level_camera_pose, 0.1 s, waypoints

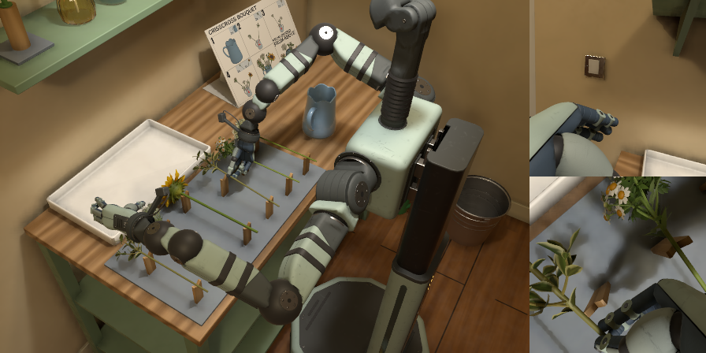R -102 1081 1079, -48 47 -74, 24 88 40, 2, tips 12 29 105, 20 43 106, 5 46 105, -9 34 54. L -335 887 791, -18 49 85, 98 18 10, 81, tips 13 10 103, 18 -89 104, 3 -89 105, -11 -90 102. Base. Camera 1184, 0 71 70, 100 0 0
R474770520452547426524588540002t500500500i500500500m500500500r500500500 L416722448482549585598518510081t500500500i500500500m500500500r500500500 B500500500

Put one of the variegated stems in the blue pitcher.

R483752528454542421500588547000t501503499r500500501 L416722448482549585598519510081 B501500499
